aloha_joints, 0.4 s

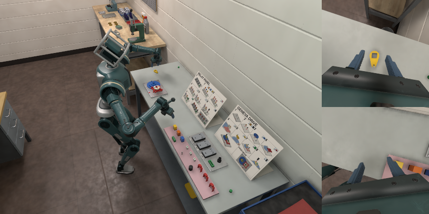R joints 47 60 -42 114 -103 81 -4, 466 -239 104, 29 31 -91, 74 -67 0, 66. L joints 61 85 -67 96 -111 98 125, 356 568 76, -17 35 -92, 91 41 -1, 60. Torso joints 392. Base. Camera 378 -1463 1270, 1 75 -66, 100 -2 -1
[1.064, 1.478, -1.177, 1.684, -1.942, 1.707, 2.189, 0.55, 0.822, 1.039, -0.730, 1.990, -1.806, 1.419, -0.075, 0.60, 0.392, 0.000, 0.000, 0.000]

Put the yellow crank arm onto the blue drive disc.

[1.058, 1.477, -1.181, 1.682, -1.944, 1.697, 2.192, 0.55, 0.822, 1.039, -0.730, 1.990, -1.806, 1.419, -0.075, 0.60, 0.392, 0.000, 0.000, 0.000]
